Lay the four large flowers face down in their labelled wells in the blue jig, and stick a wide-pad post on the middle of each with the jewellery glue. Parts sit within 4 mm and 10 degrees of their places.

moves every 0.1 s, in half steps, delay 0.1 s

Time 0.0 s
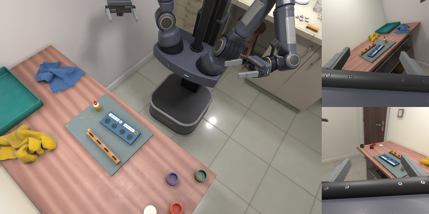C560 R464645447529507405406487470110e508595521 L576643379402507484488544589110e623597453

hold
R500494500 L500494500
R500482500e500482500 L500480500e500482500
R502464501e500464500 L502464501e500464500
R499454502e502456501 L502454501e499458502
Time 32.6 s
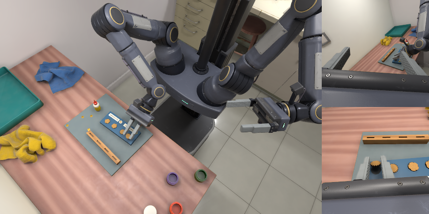C560 R474698327450549429418500558023e459610399 L559624317400507495498543590110e615578386

hold
R499498502499500502500
hold
R499498502500500500500
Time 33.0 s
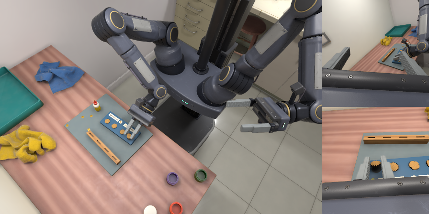C560 R475699328449547428418500557023e460613397 L559624317400507495498544590110e615578386

R499500502
R499502502
R499506502
R499510502
R499512502
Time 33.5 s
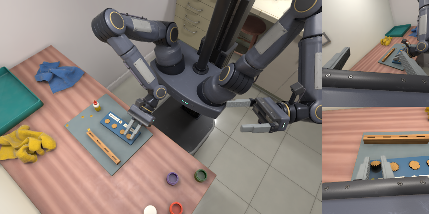C560 R474699327449547428418500558023e459613396 L559624317400507495498544590110e615578386

R499510502
R499508502
hold
R501502502500500500509
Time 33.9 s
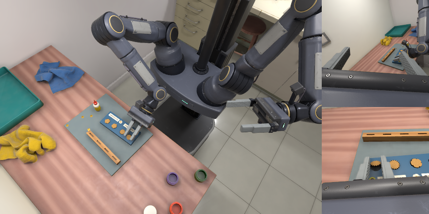C560 R474702327449547428418500558023e459615395 L559624317400507495498544590110e615578386

hold
hold
hold
hold
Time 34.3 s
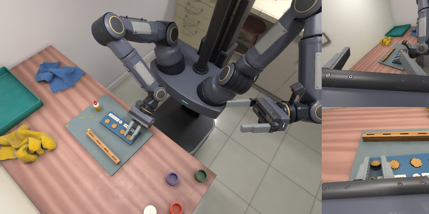C560 R474702327449546428418500558023e459616394 L559624317400507495498544590110e615578386

hold
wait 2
R499490502 L476508506502498494500
R496480505501500498500 L446518507506496487500
R482464513505498495500 L415528513510494480500
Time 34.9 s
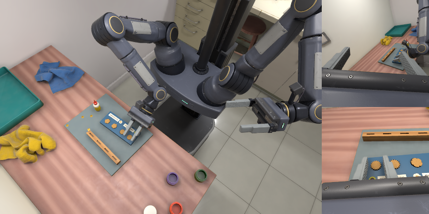C560 R474702327449547428418500558032e459615395 L558625317401509494498543590110e615578387

R468454518510498494500 L404534516511492476500
R475468514507498496500 L435522515507494483500
R492486506
hold
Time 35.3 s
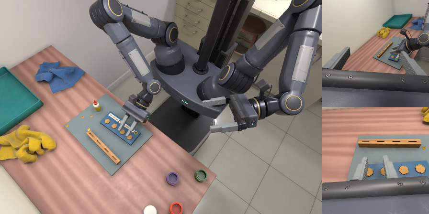C560 R469694330452552430418500557032e458606406 L540631320403523491500537593110e617579390

L502500501
hold
R499500502e476522504
Re456542508
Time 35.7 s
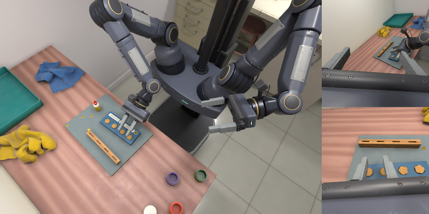C560 R469694330452552430417500556032e458606406 L540631319403523491500537593110e617579390

Re451552511
Re453558512
Re455562512
Re464552510
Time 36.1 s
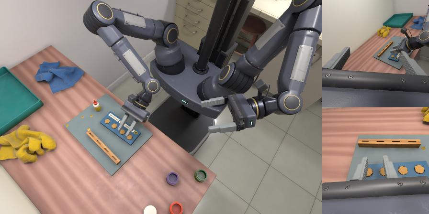C560 R469694330452553430417500556032e448616409 L540631319403523491500537593110e617579390

hold
hold
hold
R470482518507498496500 L453518512505496489500
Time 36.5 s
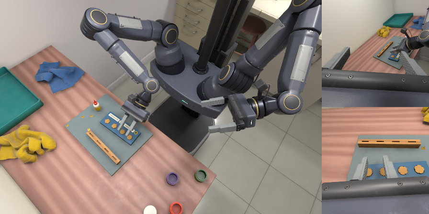C560 R469694330452552430417500557032e443623410 L540631319403523491500537593110e617579390

R436468536515496492492 L407536521510492478500
R418468545517496490500 L392544529510490474500
R417474543518496488500e506446610 L395546532511488476500
R420480542518496488500 L401546534510488480500
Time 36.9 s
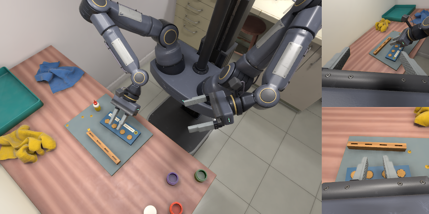C560 R458689336456561434416499555032e442613427 L524638323408537488500531595110e617579386

R417484545517496490500 L402548539509488482500
R417488545517494490500 L405550542511488484500
R420490542515494490500 L413548544510488486460
R441492531510496493500 L438538534507490490460
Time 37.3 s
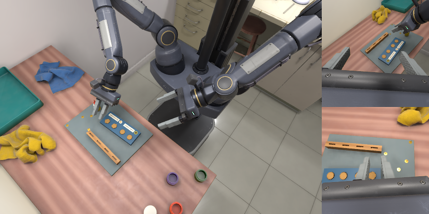C560 R440686345464572441414499551024e447603445 L502648330415550484496524597110e613578368

R467494520507498496500 L464520523505494497460e471508442
R479496515507498498500 L474512518504496501500e478510454
R480498513505498497500 L475512516504496501460e473510455
R477500514505500497500 L474514518503496497460e470508458
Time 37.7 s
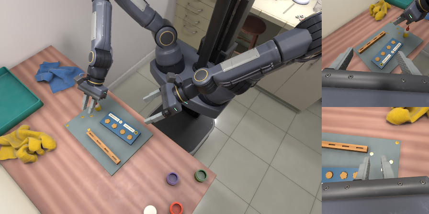C560 R430685350468578446413499549024e449600450 L492655336418555482491520598089e605580354

R477500514505500497500 L477514516503496497500e469508462
R473498515507498496500 L474518520504496499500
R451500526512498493500 L451532534506492500500
R429502538515496492500 L428548550509488498500
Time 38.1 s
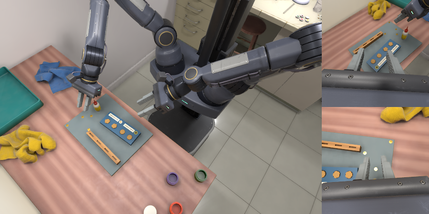C560 R425685353470580448413499549024e448602453 L487658339420556481489518598049e598582345

R417506543517494490500e468548526 L418558560511486499500
R421508544517494490500 L421560565510484501500
R438510536515496492500 L423560567510482503500
R458508523510498494500 L427560567510482503500
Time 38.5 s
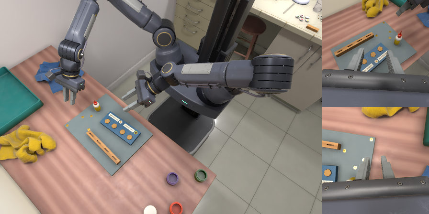C560 R407687362479588458411500546024e442611457 L469671351422559477478510597049e569593329

R480504513 L431560566509480505500
L436560565507480506500
L449546554505484505500
L466532538505488505500
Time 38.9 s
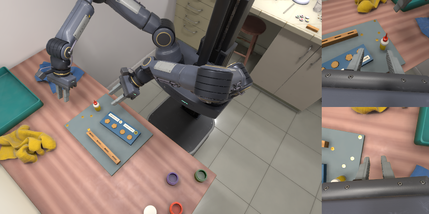C560 R401688365482591462411501545024e440614458 L453684366425558469464503593049e538607333

L484516518
hold
L502498499500500500500
hold
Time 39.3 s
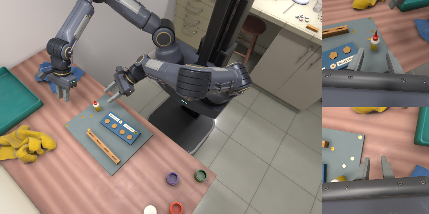C560 R401688365481591462411501545024e440614458 L448689371425557466459500591049e530612338

hold
hold
L504496501
R502498499
hold
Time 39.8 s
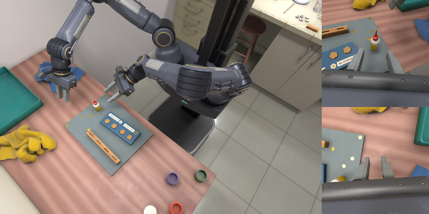C560 R401688365481591462411501545024e440614458 L448689371425557466459500591049e530612338

L504498499
hold
hold
L493506496499500504497
L482514491495500509500
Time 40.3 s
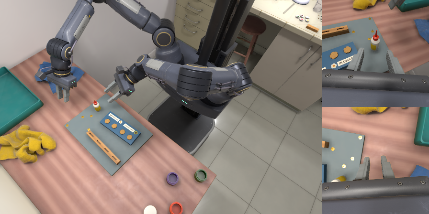C560 R401688365481591462411501545024e440614457 L448689371425557466459500591049e530612338

L469524485494500513500
L461530483493500517500
L464530481494500513500
L469522485495500509500
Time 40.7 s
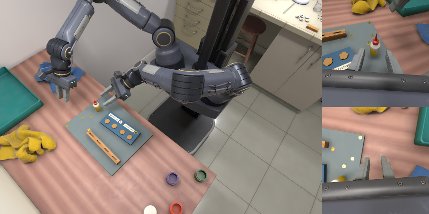C560 R401688365481591462411501545024e440614457 L441694368421549464459500591046e525619338

L475516487
L478516490
L484510491
L489506495
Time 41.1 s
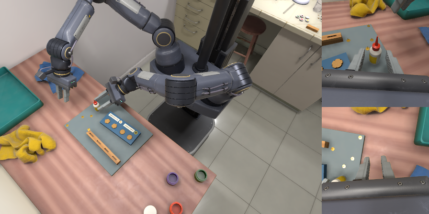C560 R401688365481591462411500545024e440614457 L434698365419545463459500591046e521624338

L495502496
hold
hold
L504498501500500500478
hold
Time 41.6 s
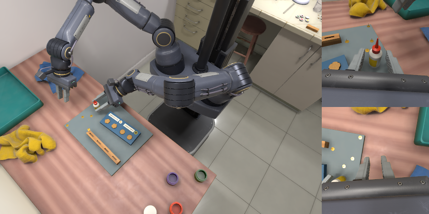C560 R401688365481591462411501545024e440614457 L433700364419545463459500591046e521626338

hold
hold
hold
hold
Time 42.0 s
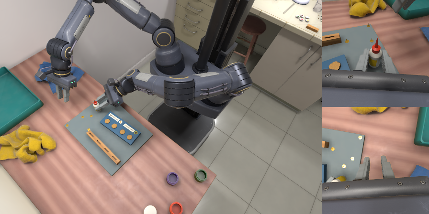C560 R401688365481591462411501545024e440614457 L433700364419545463459500591026e521626338

hold
L502498501500500500497
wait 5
L502486501
L502472499498502499500
L503462497487508494500
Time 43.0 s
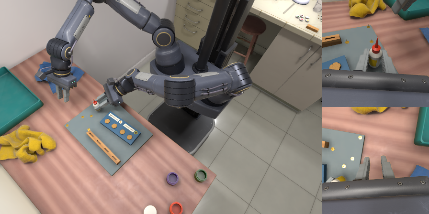C560 R401688365481591462411501545024e440614457 L433698364419546463459501591026e521625338

L505462491472514488500
L506470485452524478500
L508480479433532471500
L509486477426536467500
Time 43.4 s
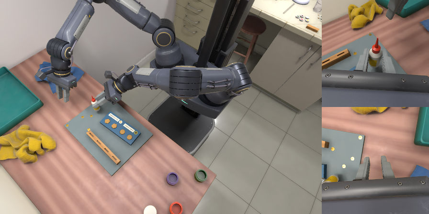C560 R401688365481591462411501545024e440614457 L433691362419546462474530592026e524617341

L509490476425538464500
L507492475427538463500
L507492477426538462500
L509494477426536462500
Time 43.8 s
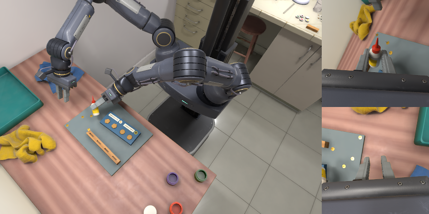C560 R401688365481591462411501545024e440614457 L434689356420545459513578562026e527608349

L509496477426536462500
L509496477428538461500
L509500477428538461500
L509502477428536461500
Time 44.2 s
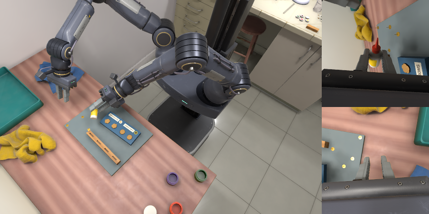C560 R401688365481591462411501545024e440614457 L435689351422545457548588505026e528602357

L509504477427536458500
L509504477429536459500
L509506476429536459500
L509510476429536457500
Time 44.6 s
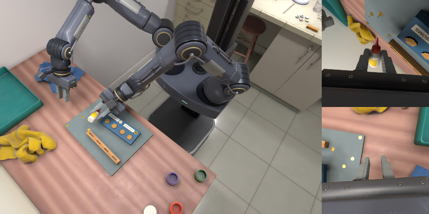C560 R401688365481591462411501545024e440614457 L437690346423544454564556447026e527600366

L508510479433534458500
L505506483447528468500
L506504487461520476500
L504504493479510488500
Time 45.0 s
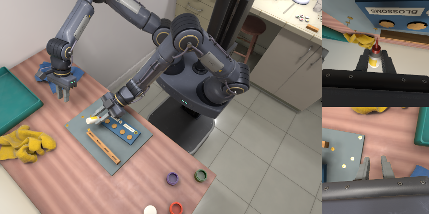C560 R401688365481591462411501545024e440614457 L438692342424544452558511419026e525601376

hold
hold
hold
L504506501
L504514501
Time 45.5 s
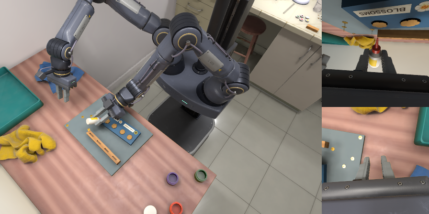C560 R401688365481591462411501545024e440614457 L438693341424544451554500416026e524601378

L504516499
L504512501
L502510501
L502508501
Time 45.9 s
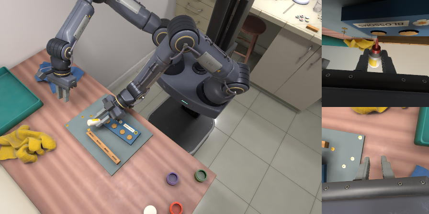C560 R401688365481591462411501545024e440614457 L438696341424544451554500416026e523603377

hold
L504498499
L507490496
L515486492
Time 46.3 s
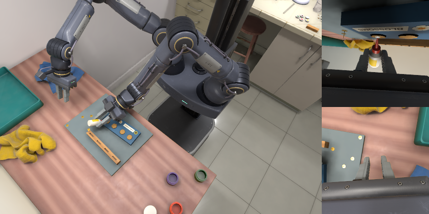C560 R401688365481591462411501545024e440614457 L438697341424544451554500416026e522604377

L533488478
L546492469
L538500476
L520506487
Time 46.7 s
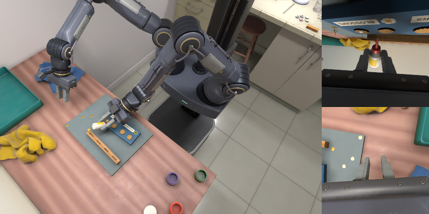C560 R401688365481591462411500545024e440614457 L445695336424544451554500416026e525601373

L510508494
L504508499
hold
L502498499
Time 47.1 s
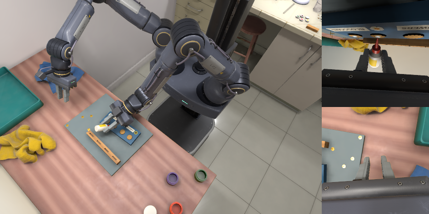C560 R401688365481591462411501545024e440614457 L447697335424544451554500416026e525601371

L507492496
L517486490
L538486476
L552492465500500500500
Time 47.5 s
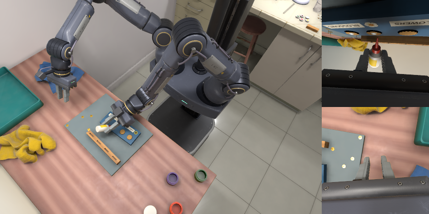C560 R401688365481591462411501545024e440614457 L448696334424544451554500416026e526600370

L541502472
L523508484
L510508494
L504506499
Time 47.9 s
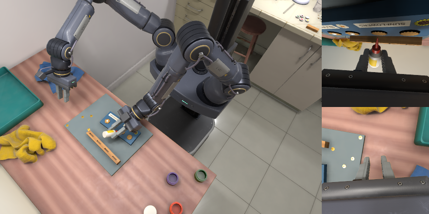C560 R401688365481591462411501545024e440614457 L456697328424544451554500416026e530598363

hold
L504500499
L507492496
L515486492
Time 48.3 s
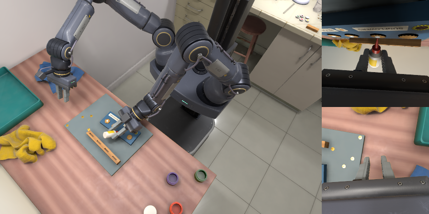C560 R401688365481591462411501545024e440614457 L457697328424544451554500416026e529599363

L533488480
L546494469
L539500474
L523508486
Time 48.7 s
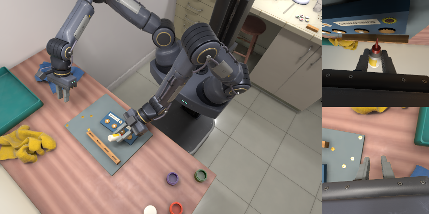C560 R401688365481591462411501545024e440614457 L464695323425544451554500416026e533596359

L507508496
L502506501
L502502501
hold
